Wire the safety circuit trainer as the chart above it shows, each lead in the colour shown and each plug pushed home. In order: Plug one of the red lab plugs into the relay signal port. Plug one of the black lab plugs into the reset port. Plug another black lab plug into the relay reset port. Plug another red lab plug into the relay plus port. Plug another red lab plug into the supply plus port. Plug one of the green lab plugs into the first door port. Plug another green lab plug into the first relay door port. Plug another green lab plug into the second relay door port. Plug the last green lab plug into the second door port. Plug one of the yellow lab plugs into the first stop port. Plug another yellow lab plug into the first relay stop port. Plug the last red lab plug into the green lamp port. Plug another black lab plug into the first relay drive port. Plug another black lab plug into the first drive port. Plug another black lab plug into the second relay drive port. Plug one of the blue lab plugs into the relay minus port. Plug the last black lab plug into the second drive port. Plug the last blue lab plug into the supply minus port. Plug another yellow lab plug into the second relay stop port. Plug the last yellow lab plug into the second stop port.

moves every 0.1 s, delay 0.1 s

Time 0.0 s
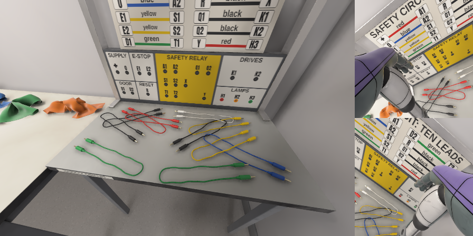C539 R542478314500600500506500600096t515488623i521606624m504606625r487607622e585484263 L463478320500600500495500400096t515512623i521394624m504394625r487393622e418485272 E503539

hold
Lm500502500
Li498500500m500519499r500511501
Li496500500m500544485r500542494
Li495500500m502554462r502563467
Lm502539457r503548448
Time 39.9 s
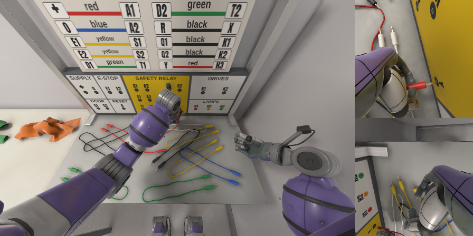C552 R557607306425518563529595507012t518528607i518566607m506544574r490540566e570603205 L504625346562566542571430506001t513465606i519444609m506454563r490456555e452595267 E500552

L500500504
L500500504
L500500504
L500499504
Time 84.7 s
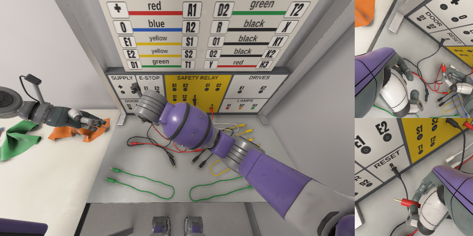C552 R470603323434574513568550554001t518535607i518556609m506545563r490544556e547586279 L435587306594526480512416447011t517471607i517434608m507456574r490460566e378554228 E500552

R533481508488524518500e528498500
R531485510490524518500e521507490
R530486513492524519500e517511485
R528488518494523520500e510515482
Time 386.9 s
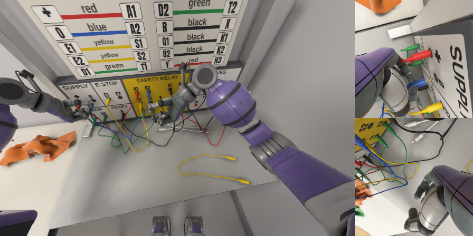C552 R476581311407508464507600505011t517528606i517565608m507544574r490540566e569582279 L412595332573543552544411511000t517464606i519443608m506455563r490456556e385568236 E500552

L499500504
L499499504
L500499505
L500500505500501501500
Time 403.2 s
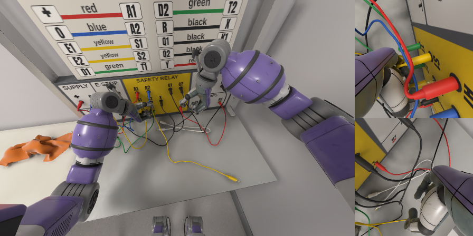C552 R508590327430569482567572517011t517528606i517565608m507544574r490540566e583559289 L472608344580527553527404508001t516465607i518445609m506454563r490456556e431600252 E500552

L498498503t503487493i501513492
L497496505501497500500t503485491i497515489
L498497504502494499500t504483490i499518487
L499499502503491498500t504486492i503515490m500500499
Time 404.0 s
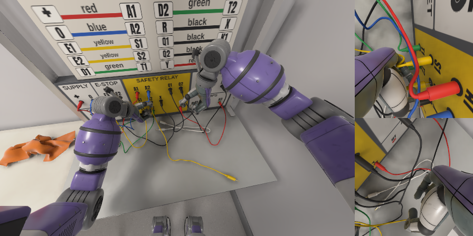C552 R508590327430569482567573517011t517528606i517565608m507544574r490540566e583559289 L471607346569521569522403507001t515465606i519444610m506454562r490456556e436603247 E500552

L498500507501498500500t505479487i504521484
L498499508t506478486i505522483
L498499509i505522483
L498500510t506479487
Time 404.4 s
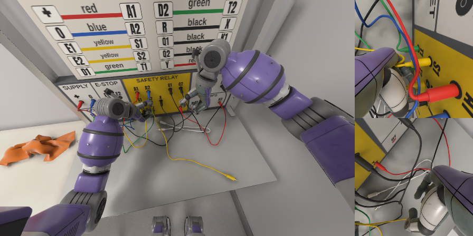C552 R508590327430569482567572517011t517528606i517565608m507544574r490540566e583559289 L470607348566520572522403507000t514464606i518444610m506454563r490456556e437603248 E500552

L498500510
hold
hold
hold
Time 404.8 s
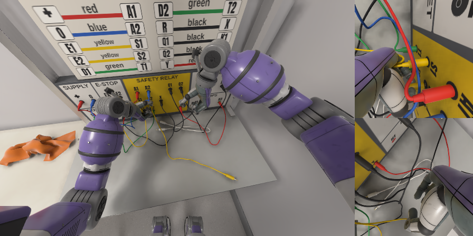C552 R508590327430569482567572517011t517528606i517565608m507544574r490540566e583559289 L470607349566520572522403507000t513464606i518444610m506454563r490456556e437603249 E500552

hold
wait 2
L499500507
L498500508
L498500509
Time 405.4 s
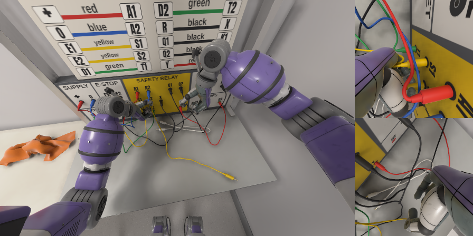C552 R508590327430569482567572517011t517528606i517565608m507544574r490540566e583559289 L470607350566520572522403507000t513464606i518444610m506454563r490456556e437603249 E500552

L498500509
L498500509
hold
hold
L499499504500500500500t507480488i505521484m500501500r500501500
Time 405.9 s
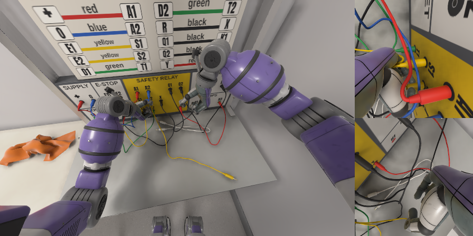C552 R508590327430569482567572517011t517528606i517565608m507544574r490540566e583559290 L470607350566520572522403507000t513464606i518444610m506454563r490456556e437603250 E500552

L500499497t506488493i503512490m500502504r500502503
L501500486500499500500t505499499i501500496m500502507r500503506
L502500473t503505501i499493498m500499508r500501506
L506498457t501506501i499493499m500500507r500501506e496507467
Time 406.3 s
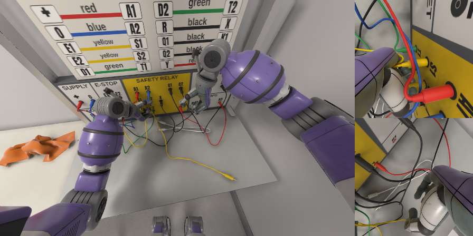C552 R508590327430569482567573517011t517528606i517565608m507544574r490540566e583559288 L470607345565520573522403507001t518465606i519442608m506457568r490459560e437604243 E500552

L511494450500504500500t500505500r500501505e494506462
L521489447500512499500m500500502e491503467
L530484449501521498500t500500499m500500501
L535482456501527498500
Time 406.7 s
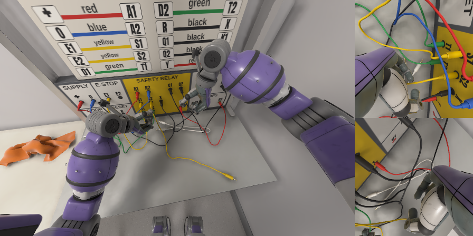C552 R508590327430569482567573517011t517528606i517565608m507544574r490540566e583559289 L477603324573520565522403504009t518470606i518436608m507456574r490460566e433606230 E500552

L537481462501530499500
L538482466501532501500
L538484470501533502500
L537487474502534504500
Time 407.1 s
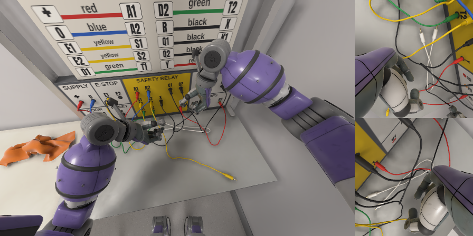C552 R508590327430569482567572517011t517528606i517565608m507544574r490540566e583559289 L492596309592519534522403495009t518470606i518436608m507456574r490460566e431605233 E500552

L537490476504534506500e492487542
L536494479507533507500e487482546
L533498481509532508500e492480545
L532501483512531509500e497479544
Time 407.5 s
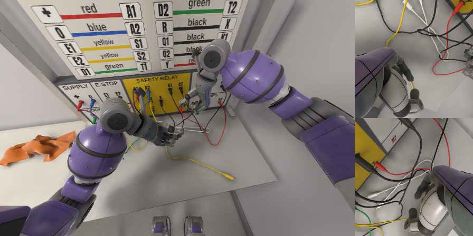C552 R508590327430569482567572517011t517528606i517565608m507544574r490540566e583559289 L509592295595528484523406475009t518470606i518436608m507456574r490460566e428598255 E500552

L530504485515530509500e506481538
L528510486518528509500e514488529
L527513487520527508500
L526516489522525507500
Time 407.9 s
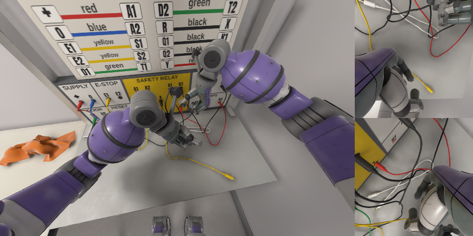C552 R508590327430569482567572517011t517528606i517565608m507544574r490540566e583559289 L521596287576547456518419445009t518470606i518436608m507456574r490460566e432592268 E500552

L524518491524523505500
L522521491525522503500
L521523491526521501500
L522526491527520500500e504506492
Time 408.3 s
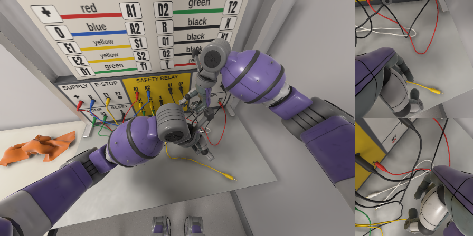C552 R508590327430569482567572517011t517528606i517565608m507544574r490540566e583559289 L530604284558566453501441419009t518470606i518436608m507456574r490460566e436591270 E500552

L523529491528520498500
L524532490527519496500
L524535490525518494500
L523533489520515494500
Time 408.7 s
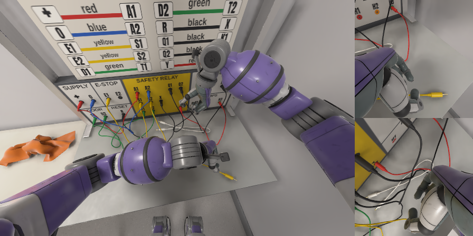C552 R508590327430569482567572517011t517528606i517565608m507544574r490540566e583559289 L540619280546583469470482406009t518470606i518436608m507456574r490460566e437595265 E500552

L520528490514511495500e503507491
L512516494507506497500e502503496
L504507498
hold
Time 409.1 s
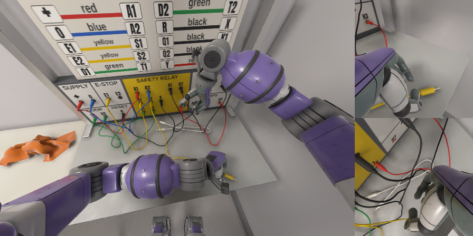C552 R508590327430569482567572517011t517528606i517565608m507544574r490540566e583559289 L547628277547586477456500410009t518470606i518436608m507456574r490460566e438597263 E500552

hold
L506505498499501499500
L511511496
L512516495500501500500
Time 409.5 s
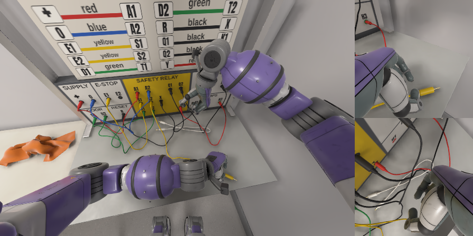C552 R508590327430569482567572517011t517528606i517565608m507544574r490540566e583559289 L548629277547585477456500410009t518470606i518436608m507456574r490460566e439597263 E500552

L510517495
L506516497
L503513499
L501507500
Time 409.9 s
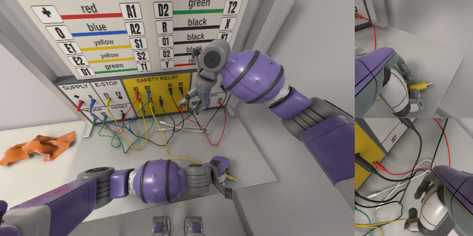C552 R508590327430569482567572517011t517528606i517565608m507544574r490540566e583559289 L552637275547585476455500411009t518470606i518436608m507456574r490460566e443599259 E500552

hold
hold
Lt499498500i500502500
Lt500495500i501505500
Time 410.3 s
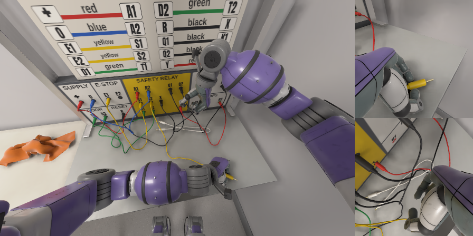C552 R508590327430569482567572517011t517528606i517565608m507544574r490540566e583559289 L553638275547585476455500411009t518470606i518436608m507456574r490460566e443600259 E500552

hold
Li501505500
Lt499501500i500505500
Lt500499499i500504498
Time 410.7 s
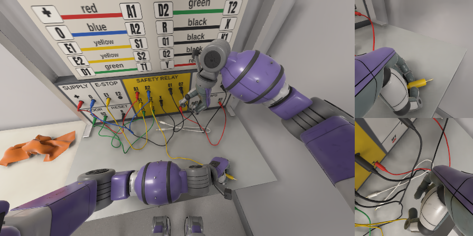C552 R508590327430569482567572517011t517528606i517565608m507544574r490540566e583559289 L553638275547585476455500411002t518466606i519441608m507456574r490460566e443600259 E500552

Lt501489494i502511493m500500497r500500497
Lt503481490i504517489
Lt503480489i504518489m500500497r500500497
Lt502482490i503516490m500500497r500500497
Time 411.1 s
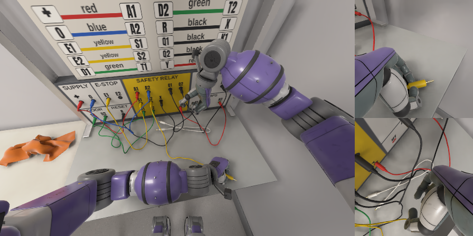C552 R508590327430569482567572517011t517528606i517565608m507544574r490540566e583559289 L553638275547585476455500411000t518465605i519443607m507456572r490460563e443600259 E500552

Lt502487493i503513492m500500497
Lt501491496i502509495m500500497r500500497
Lt501492496m500500497r500499497
L499499500m500500497
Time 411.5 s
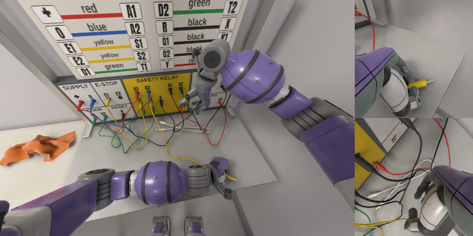C552 R508590327430569482567572517011t517528606i517565608m507544574r490540566e583559289 L553638275547585476455500411000t518465606i519443608m507456568r490460560e443600259 E500552

L496489502497498501500m500500497r500499497
R500499500 L491476505494495502500e497495510
L485466509490491504500t501490495m500499498r500499498e496492513
L479462511486488504500r500498499e496492513
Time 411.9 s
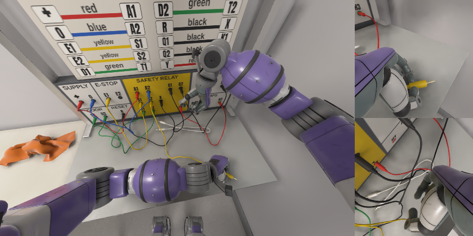C552 R508590327430569482567573517011t517528606i517565608m507544574r490540566e583559289 L551633276547585474458496409000t518465606i520443608m507456565r490459557e442598261 E500552

L475463514482485503500t502488493i501511493e494492512
L472467515479483503500t502486492i501513492e493493510
L471469517478482502500t502484490i500515490m500500499e492493508
L470473516478481501500t503482489i499516489e491494505
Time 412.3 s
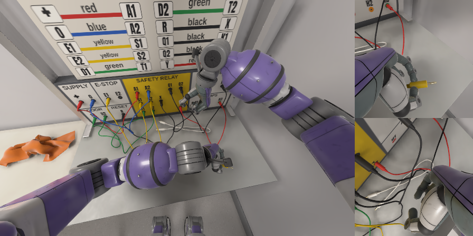C552 R508590327430569482567573517011t517528606i517565608m507544574r490540566e583559289 L540617281550579464479471407001t517465606i523444608m507455563r490457556e439595266 E500552

L468474516477480500500t504481488i503518487
L467474515477481499500i504518488
L466474514478481498500
L465474513479481497500
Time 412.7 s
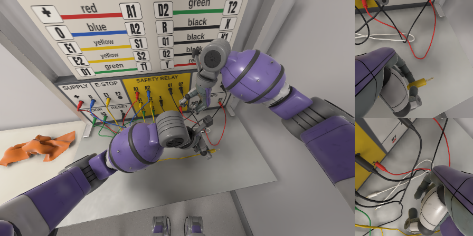C552 R508590327430569482567573517011t517528606i517565608m507544574r490540566e583559289 L527605288562565456504442419000t518465605i519444607m507455562r490457556e434593267 E500552

R500500500500500501500 L463473512479481496500e479493499
R500499500499501502500 L460471510479482496500e469485503
R501499500499501503500 L458469509480483495500e459477504
R502498500499500504500 L457468507482484494500e457476499
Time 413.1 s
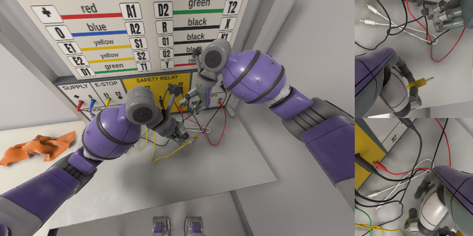C552 R508590327428567482565574516011t517528606i517565608m507544574r490540566e584559288 L510591293579546459521418447000t518464606i519444608m507455562r490457556e420587267 E500552

R503498500499500506500 L454467506484484494500e460480491
R503497500499501507500 L452468505486484494500
R504497500499501508500 L449472505488483494500
R504497499498501509500 L447476506490481495500
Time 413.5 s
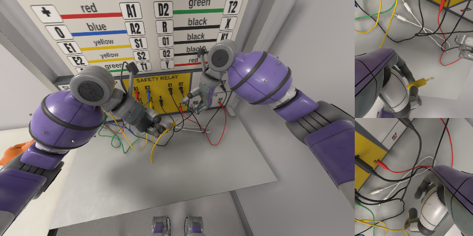C552 R509588327422560482559580514011t517528606i517565608m507544574r490540566e587561285 L491576296591531472523407472000t518464606i519444608m507455562r490457556e403579260 E500552

R504497499498501509500 L448484509493479496500
R503497500498501509500 L450493511496477498500e471487460
R504497500498501508500 L453502513499475501500e477490458
R504497500499501508500 L457511516501474504500e484494462
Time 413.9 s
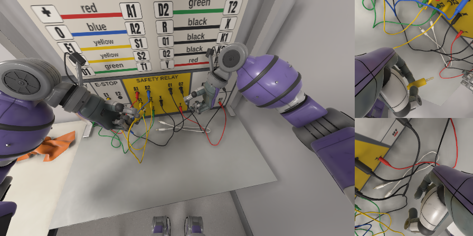C552 R510587327415549481548587511011t517528606i517565608m507544574r490540566e591563282 L469571301597525501525404488000t518464606i519444608m507455562r490457556e390573243 E500552

R504498500499501508500 L462519519502473506500e492501468
R504498500498501507500 L466523522502474507500e501509477
R503497500498501507500 L469527525502474508500e505510486
R503498500499501508500 L471530529501475508500
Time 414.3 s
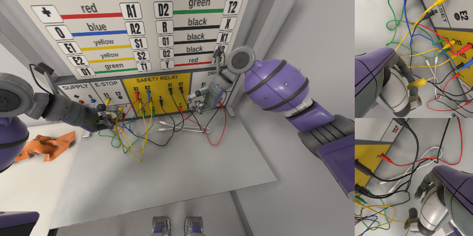C552 R511585327410540482539592509011t517528606i517565608m507544574r490540566e593565280 L454578309589532534535406496000t518464605i519444608m507455562r490457556e389574234 E500552

R504498500498501508500 L475531536501478508500
R504497500498501507500 L480529542501483507500
R502498500499501505500 L486523541500490504500
R501499500500500504500 L492514535
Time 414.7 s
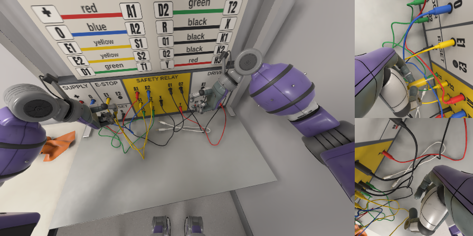C552 R513583327406528483528596506011t517528606i517565608m507544574r490540566e595567276 L441592327569540560545411508000t518464605i519444608m507455562r490457556e393579238 E500552

L497507521
Lt502480488i504519487
Lt502482489i504518488
Lt501486493i503514492m500499499r500500499
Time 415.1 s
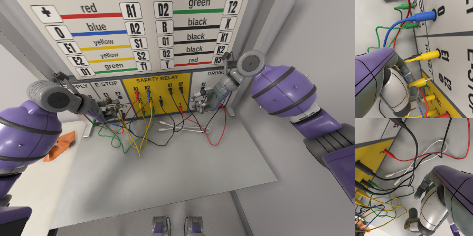C552 R513583327405526482525597506011t517528606i517565608m507544574r490540566e596567275 L440594334568540561545411509000t518464606i519444608m507455562r490457556e394579242 E500552

Lt501490496i502510495
hold
Lm500500501
Lr500500501
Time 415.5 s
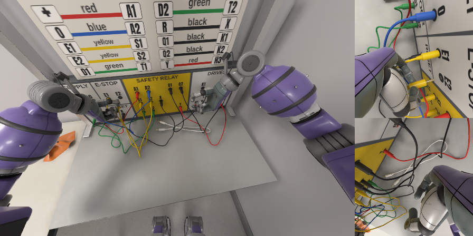C552 R513583327405526482525597506011t517528606i517565608m507544574r490540566e596567275 L440595334568540561545411509001t517465606i520443608m507454562r490457555e394579242 E500552

L500500501500501500500
L500500502499502500500
L500501504497503500500
L499501505496503500500
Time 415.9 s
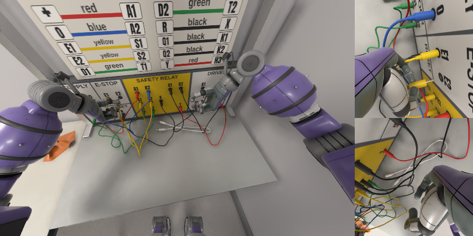C552 R513583327405526482525597506011t517528606i517565608m507544574r490540566e596567275 L440594335569541560545411508001t517465606i520443608m507454563r490457556e394579243 E500552

L499501504496504499500
L499501504496504499500t501488494i501512493
L499500505497503500500t502486492i502514491
L499499505498502500500t502484491i502516490
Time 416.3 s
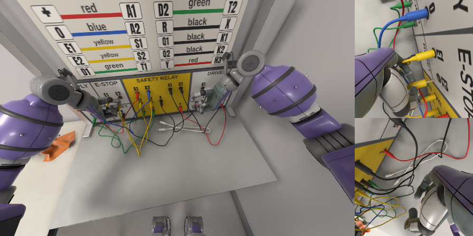C552 R513583327405526482525597506011t517528606i517565608m507544574r490540566e596567275 L440595336572543554544411512001t517465606i520443608m507454563r490457556e395578247 E500552

L499500504t503482489i503517488
L499500504t503480488i504519487
L498500505t503479487i504520486
L498500505
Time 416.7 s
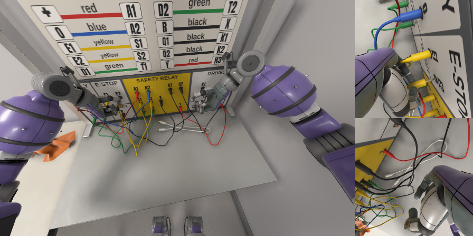C552 R513583327405526482525597506011t517528606i517565608m507544574r490540566e596567275 L440595338573544552544411513000t517464606i519444608m507454563r490457556e396578249 E500552

L499500505i504520486
hold
hold
hold
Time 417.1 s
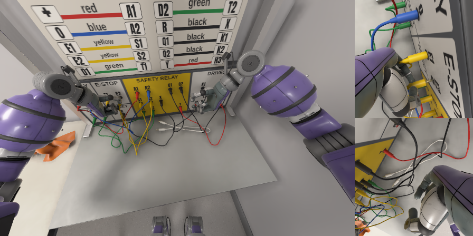C552 R513583327405526482525597506011t517528606i517565608m507544574r490540566e596567275 L439595339573544552544411513000t517464606i519443608m507454563r490457556e396578250 E500552

L499499502
L498497502501500501500
L497497503502499501500
L497498504
L498498505
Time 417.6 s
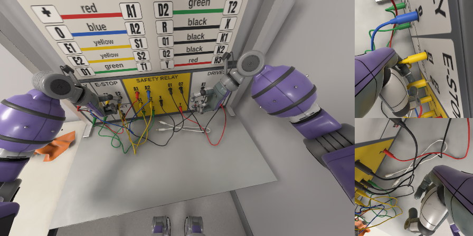C552 R513583327405526482525597506011t517528606i517565608m507544574r490540566e596567275 L439595339572544553545411512000t517464606i519443608m507454563r490457556e396578250 E500552

L498498507
L498498508
L498498508
L498498508
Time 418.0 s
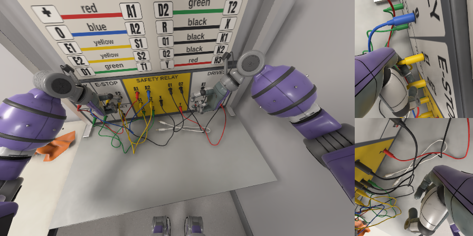C552 R513583327405526483525597506011t517528606i517565608m507544574r490540566e596567276 L439595341572544554544411512000t516464606i519443608m507454563r490457556e397578251 E500552

L498498509
L497498510
L497499511
L498499509
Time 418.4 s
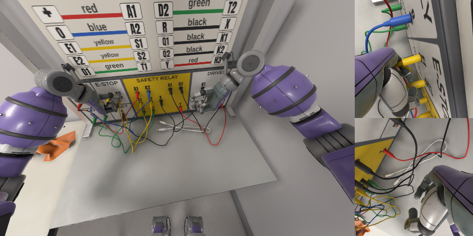C552 R513583327405526483525597506011t517528606i517565608m507544574r490540566e596567276 L438595343572544553545411512000t515464606i518443608m507454563r490457556e397578253 E500552

hold
hold
L499499503500500500500
L500499497t504486492i503514490m500501503r500501502
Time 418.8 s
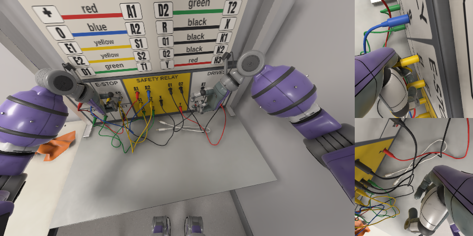C552 R513583327405526483525597506011t517528606i517565608m507544574r490540566e596567276 L438595343572544553545411512000t515464606i518443608m507454563r490457556e397578253 E500552

L499495487t503498498i501502497m500501506r500503506
L498490475t501506500i499492499m500502508r500502506
L505489459499504501500t499508500i498491499m499500507r500501506
L513492451499508503500i498491500m499500506r500500505
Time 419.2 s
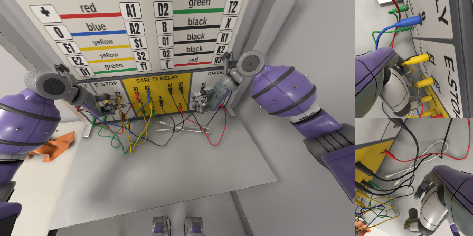C552 R513583327405526482525597506011t517528606i517565608m507544574r490540566e596567275 L439591333573544552545412512007t518469606i518437607m506456571r490459563e393576245 E500552

L520500455497518506500i499497500m500500502
L524505463496527510500t500501500m500500501
L525507470496532512500i500501500
L525507475497533512500i500501500m500500501
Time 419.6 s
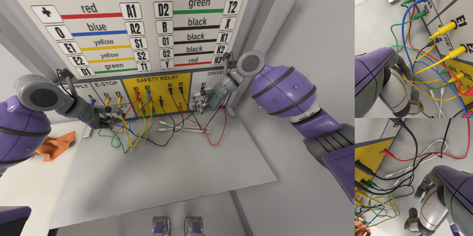C552 R513583327405526482525597506011t517528606i517565608m507544574r490540566e596567275 L448593315579556524558419497012t517472606i517433607m506456574r490459566e390573243 E500552

L526508476499533512500
L527509478500532512500e503493521
L528510479501532512500e503489525
L528511480502532513500e507491527
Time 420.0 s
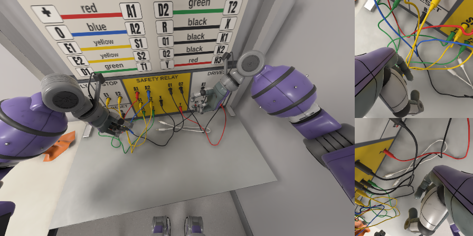C552 R513583327405526482525597506011t517528606i517565608m507544574r490540566e596567275 L460597304570570487564430467012t517472606i517434608m506456574r490459566e391570252 E500552

L529512481503532512500e511494528
L529512483505532512500e514495529
L528512484506532511500e516496528
L527512486507532510500e517495528
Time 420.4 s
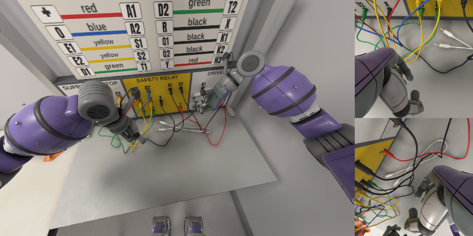C552 R513583327405526482525597506011t517528606i517565608m507544574r490540566e596567275 L470603296547581466554443438012t517472606i517434608m506456574r490459566e395568261 E500552

L526513488508532510500e520499525
L525514490509530509500e522505520
L524515495508525507500
L521515499506518504500
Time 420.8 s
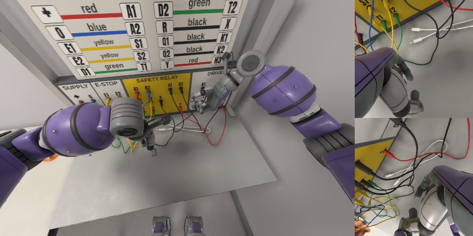C552 R513583327405526482525597506011t517528606i517565608m507544574r490540566e596567275 L479609291517591461526458413012t517472606i517434608m506456574r490459566e404568272 E500552

L514510500504510502500
hold
hold
hold
